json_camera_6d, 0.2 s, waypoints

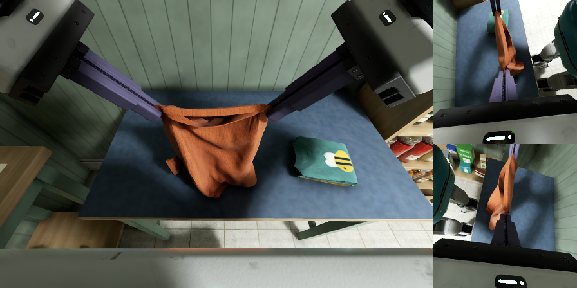R 100 -57 284, -54 38 75, 0 -89 45, 3. L -110 -58 284, 54 38 75, 0 90 -45, 3. Base. Head 0 54. Camera 480, 0 -58 -81
{"right": {"position": [0.100, -0.057, 0.284], "rotation": [-0.843, -0.244, -0.479, 0.004, -0.894, 0.448], "gripper": 0.003}, "left": {"position": [-0.110, -0.058, 0.284], "rotation": [0.840, -0.238, -0.488, -0.005, 0.895, -0.446], "gripper": 0.003}, "base": [0.000, 0.000, 0.000], "head": [-0.002, 0.950]}

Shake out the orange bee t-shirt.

{"right": {"position": [0.085, -0.058, 0.292], "rotation": [-0.842, -0.245, -0.480, -0.001, -0.890, 0.456], "gripper": 0.001}, "left": {"position": [-0.125, -0.058, 0.293], "rotation": [0.845, -0.246, -0.475, 0.002, 0.889, -0.457], "gripper": 0.000}, "base": [0.000, 0.000, 0.000], "head": [-0.001, 0.950]}
